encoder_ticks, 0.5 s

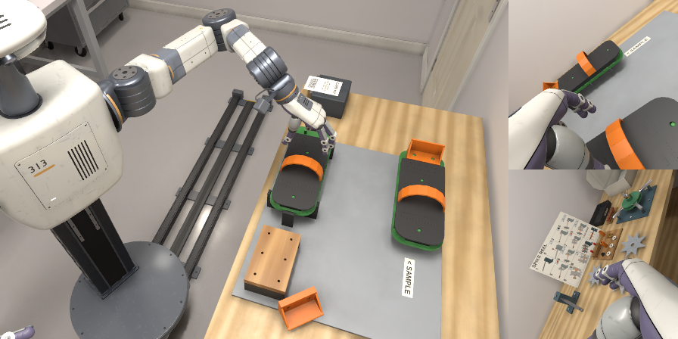R joints 25 69 7 142 -122 72 -43, 484 -255 328, 64 74 -20, 69 -67 -29, 96, tips 15 -12 123, 21 106 124, 4 106 125, -13 107 122, -28 104 102. L joints 94 98 -79 127 -112 77 -127, 433 453 177, 5 0 -100, -92 -39 -4, 91, tips 15 7 124, 24 -98 126, 6 -100 125, -10 -40 67, -21 -39 61. Torso joints 642. Base. Camera 788 -139 880, -43 48 -76, 75 66 -1
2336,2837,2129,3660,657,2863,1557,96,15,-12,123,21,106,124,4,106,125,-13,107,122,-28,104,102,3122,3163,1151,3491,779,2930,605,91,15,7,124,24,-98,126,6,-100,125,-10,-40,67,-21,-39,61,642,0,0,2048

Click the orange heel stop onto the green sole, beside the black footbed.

2336,2837,2131,3661,657,2863,1557,96,15,-12,123,21,106,124,4,106,125,-13,107,122,-28,104,102,3071,3024,1128,3415,828,2810,556,51,15,-14,124,24,-79,125,6,-81,125,-10,-41,66,-21,-40,60,642,0,0,2048
